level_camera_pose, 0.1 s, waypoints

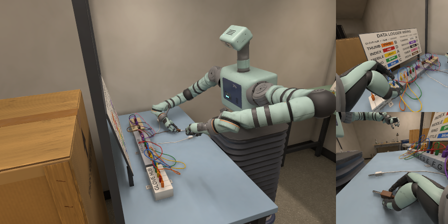R 25 703 1304, 76 64 -8, -11 0 -99, 12, tips 12 22 104, 12 56 106, 5 36 62. L 83 478 842, -18 77 61, 98 21 3, 16, tips 13 -19 105, 13 -60 105, 5 -36 62. Base. Camera 1535, -2 40 92, 100 5 0
R506676576576564492489500401012t500500500i500500500m500500500 L521619460482577561598521503016t500500500i500500500m500500500 B500500500

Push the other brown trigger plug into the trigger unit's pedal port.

R506676576576564492489500401006t500504500i501493500m500501499 L521619460482577561598520503016t500501500i501500500m500500499 B501499500
